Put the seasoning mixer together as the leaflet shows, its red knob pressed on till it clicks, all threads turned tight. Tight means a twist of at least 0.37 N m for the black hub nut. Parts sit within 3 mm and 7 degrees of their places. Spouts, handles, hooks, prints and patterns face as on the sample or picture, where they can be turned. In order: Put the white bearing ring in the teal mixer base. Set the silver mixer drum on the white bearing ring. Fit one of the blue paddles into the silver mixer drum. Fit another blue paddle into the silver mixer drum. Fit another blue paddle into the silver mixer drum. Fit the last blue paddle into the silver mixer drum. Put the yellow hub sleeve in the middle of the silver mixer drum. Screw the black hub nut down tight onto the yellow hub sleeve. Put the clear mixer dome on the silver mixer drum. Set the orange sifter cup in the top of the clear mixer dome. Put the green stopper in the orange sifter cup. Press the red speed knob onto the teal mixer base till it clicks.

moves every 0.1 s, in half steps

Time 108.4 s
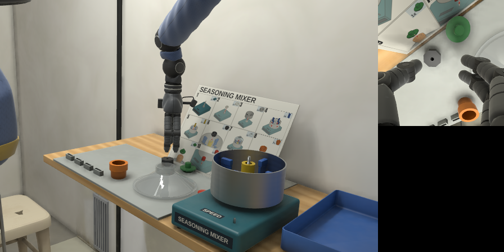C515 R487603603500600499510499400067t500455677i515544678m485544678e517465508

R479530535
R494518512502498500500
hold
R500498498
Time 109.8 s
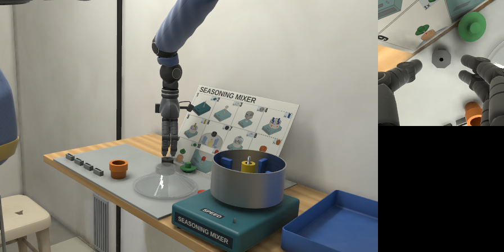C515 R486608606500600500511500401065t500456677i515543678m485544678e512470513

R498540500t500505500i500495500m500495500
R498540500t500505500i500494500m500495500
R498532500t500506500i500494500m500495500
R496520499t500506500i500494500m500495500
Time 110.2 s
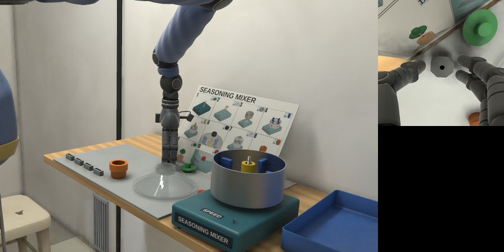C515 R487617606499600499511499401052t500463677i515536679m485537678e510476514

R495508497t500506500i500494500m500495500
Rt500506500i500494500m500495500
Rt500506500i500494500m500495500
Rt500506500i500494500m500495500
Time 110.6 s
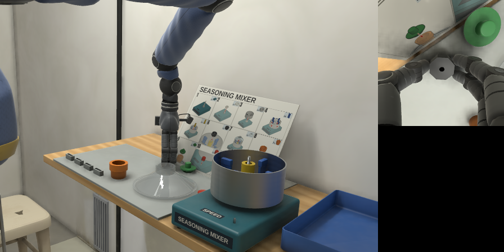C515 R486619606500600500511500401039t500470677i515530679m485532678e510477514

Rt500501500i500498500m500495500
Rt500502499i500498499m500499500
Rt500508498i500494498m500496499
Rt500514496i500490497m500492498
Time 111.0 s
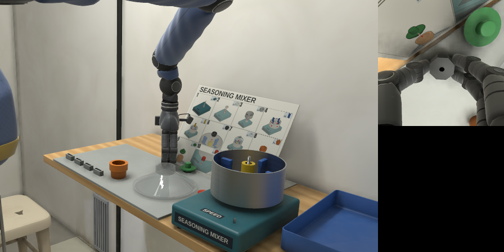C515 R486619606500600500511500401036t500471677i515528678m485530678e510477514

Rt500515495i500489497m500490497
Ri500488497m500489497
hold
R498494498t500513496
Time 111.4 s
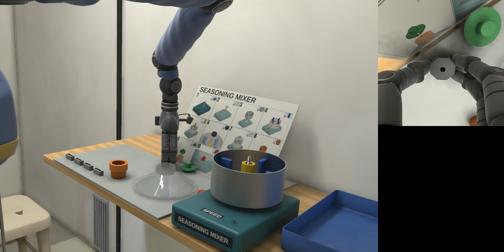C515 R486619606500600500511500401034t500473676i515528678m485529678e510477514

R498484498
R499468496500498500500
R508446482500492500500e512462489
R522430460500482498500e533440472
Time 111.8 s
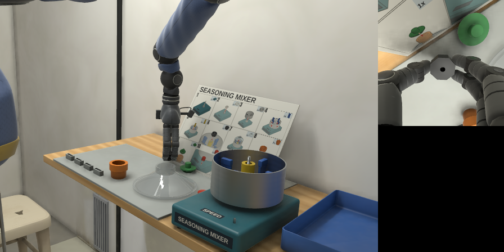C515 R488611603500600500516500401034t500473676i515528678m485529678e513472512

R536426434500470500500
R547432416500460500500t500515495i500486496m500488496e573452432
R555442406498456500500e577464423
R558448401498454500500
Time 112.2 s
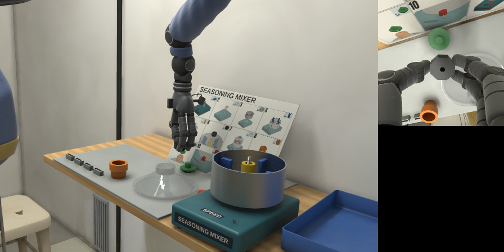C515 R499597585500600501544500410034t500473676i515528678m485529678e528458497

R556448401498452500500
R554448402496452499500
R554448402496454499500
R554450402498454500500e544448414
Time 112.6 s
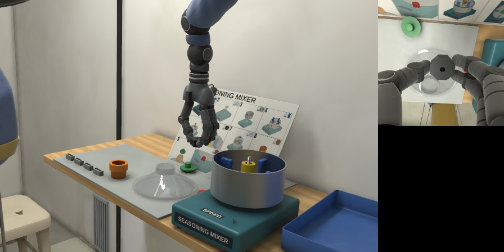C515 R511586564501600500573499431034t500473676i515528678m485529678e541446478

R557450399498452500500
R559448398496452499500
R558448401496454499500
R556448401498452500500
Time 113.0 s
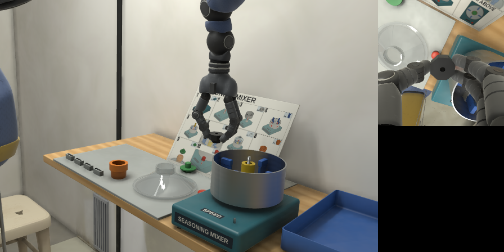C515 R524576542501600500592499461034t500473676i515528678m485529678e550434456

R554450404498452500500e528464399
R556452401496454499500e525470400
R553458406496456499500e537510391
R550472411498458498500e547552383
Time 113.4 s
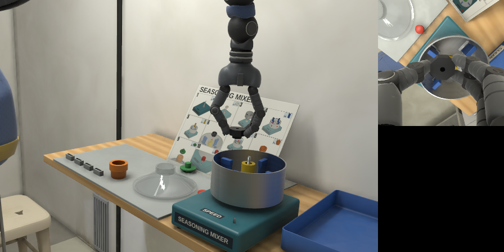C515 R536566521502600500600498495034t500473676i515528678m485529678e558430431

R543500427498464498500e543574408
R533524445496474501500e530568442
R516532472496486501500
R502528491
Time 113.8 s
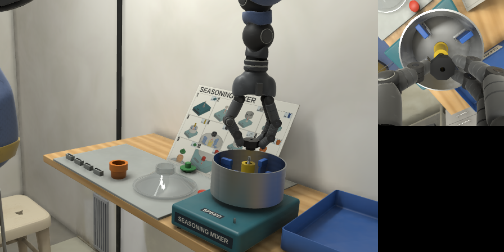C515 R542572511501600499599499512034t500473676i515528678m485529678e564442416

R494514501
R496502499500500498500t500511497i500490497m500491498
R497496497t500510497
hold
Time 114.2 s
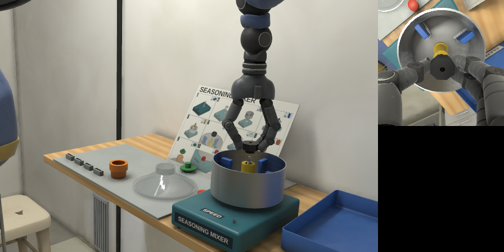C515 R542573511502600499599498512034t500472677i515528678m485529678e565443417

hold
hold
hold
R494496501
